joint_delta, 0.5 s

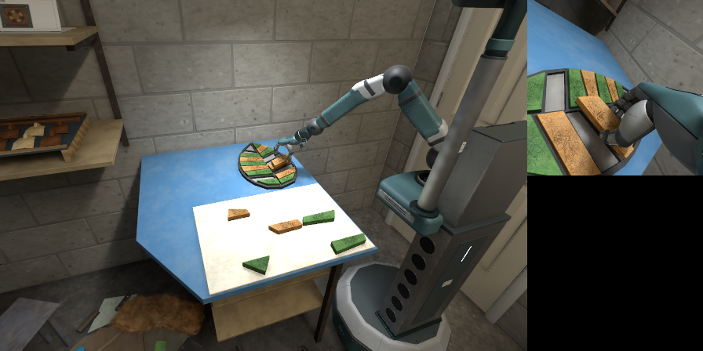R joints -43 37 101 -2 4, 520 449 75, 8 12 -99, 76 63 14, 37, tips 15 20 124, 21 73 126, 4 71 125. Torso joints 567. Base. Camera -533 916 711, 79 -28 -54, -32 -95 2

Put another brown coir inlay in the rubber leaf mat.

R499498502499500485t501510499i500492499m500498499 B614500501
